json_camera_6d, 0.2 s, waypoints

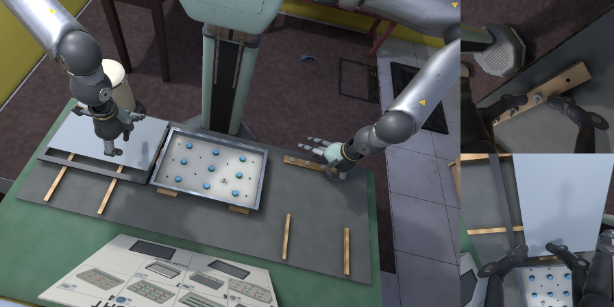R -306 -28 731, -10 47 88, 21 -85 48, 28, tips 0 -24 145, 23 101 131, 0 22 147, -23 101 131. L 308 46 863, -20 33 92, 58 79 -16, 26, tips 0 23 128, 23 -102 129, 0 -21 130, -23 -103 129. Base. Camera 1608, 11 -47 -88
{"right": {"position": [-0.306, -0.028, 0.731], "rotation": [-0.972, -0.236, 0.011, 0.213, -0.853, 0.477], "gripper": 0.028, "thumb": [0.000, -0.024, 0.145], "index": [0.023, 0.101, 0.131], "middle": [0.000, 0.022, 0.147], "ring": [-0.023, 0.101, 0.131]}, "left": {"position": [0.308, 0.046, 0.863], "rotation": [0.787, -0.508, 0.350, 0.585, 0.795, -0.163], "gripper": 0.026, "thumb": [0.000, 0.023, 0.128], "index": [0.023, -0.102, 0.129], "middle": [0.000, -0.021, 0.130], "ring": [-0.023, -0.103, 0.129]}, "base": [0.000, 0.000, 0.000]}

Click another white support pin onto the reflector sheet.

{"right": {"position": [-0.306, -0.028, 0.731], "rotation": [-0.972, -0.237, 0.011, 0.213, -0.853, 0.477], "gripper": 0.028, "thumb": [0.000, -0.024, 0.145], "index": [0.023, 0.103, 0.128], "middle": [0.000, 0.022, 0.147], "ring": [-0.023, 0.103, 0.128]}, "left": {"position": [0.307, 0.044, 0.862], "rotation": [0.787, -0.507, 0.350, 0.583, 0.797, -0.157], "gripper": 0.018, "thumb": [0.000, 0.019, 0.129], "index": [0.023, -0.103, 0.129], "middle": [0.000, -0.016, 0.130], "ring": [-0.023, -0.102, 0.129]}, "base": [0.000, 0.000, 0.000]}
